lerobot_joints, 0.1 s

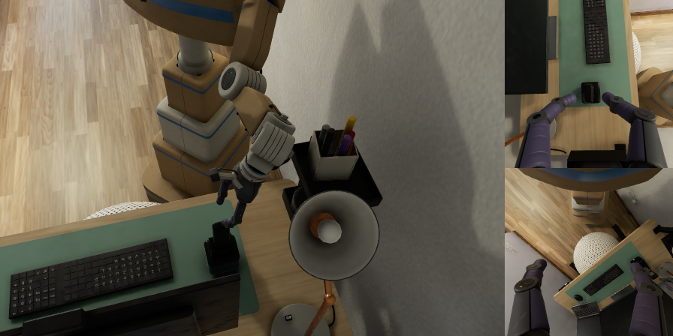R joints 159 -19 -114 67 -74 78 83, 284 17 579, 0 0 -100, 0 100 0, 126, tips 0 -74 146, 0 74 147. L joints 57 9 52 66 -33 -113 33, 528 457 300, 32 -28 -90, -71 -70 -3, 39, tips 0 28 146, 0 -28 146. Torso joints 596. Camera 882 698 1106, -50 -25 -83, -50 86 4
{"right_j1.pos": 159.1, "right_j2.pos": -19.5, "right_j3.pos": -114.3, "right_j4.pos": 67.2, "right_j5.pos": -74.2, "right_j6.pos": 77.7, "right_j7.pos": 82.8, "right_grip.pos": 100, "right_thumb_x.pos": 0.0, "right_thumb_y.pos": -74.4, "right_thumb_z.pos": 146.1, "right_index_x.pos": 0.0, "right_index_y.pos": 73.6, "right_index_z.pos": 146.7, "left_j1.pos": 57.4, "left_j2.pos": 9.3, "left_j3.pos": 51.9, "left_j4.pos": 66.0, "left_j5.pos": -32.9, "left_j6.pos": -112.9, "left_j7.pos": 33.4, "left_grip.pos": 31, "left_thumb_x.pos": 0.0, "left_thumb_y.pos": 28.4, "left_thumb_z.pos": 145.6, "left_index_x.pos": 0.0, "left_index_y.pos": -27.5, "left_index_z.pos": 146.3, "t1.pos": 596.4}

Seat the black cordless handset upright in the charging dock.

{"right_j1.pos": 159.1, "right_j2.pos": -19.4, "right_j3.pos": -114.2, "right_j4.pos": 67.2, "right_j5.pos": -74.2, "right_j6.pos": 77.7, "right_j7.pos": 82.8, "right_grip.pos": 100, "right_thumb_x.pos": 0.0, "right_thumb_y.pos": -74.4, "right_thumb_z.pos": 146.1, "right_index_x.pos": 0.0, "right_index_y.pos": 73.6, "right_index_z.pos": 146.8, "left_j1.pos": 58.1, "left_j2.pos": 9.3, "left_j3.pos": 51.8, "left_j4.pos": 66.1, "left_j5.pos": -32.7, "left_j6.pos": -113.7, "left_j7.pos": 33.4, "left_grip.pos": 31, "left_thumb_x.pos": 0.0, "left_thumb_y.pos": 29.2, "left_thumb_z.pos": 145.5, "left_index_x.pos": 0.0, "left_index_y.pos": -27.4, "left_index_z.pos": 146.3, "t1.pos": 596.4}
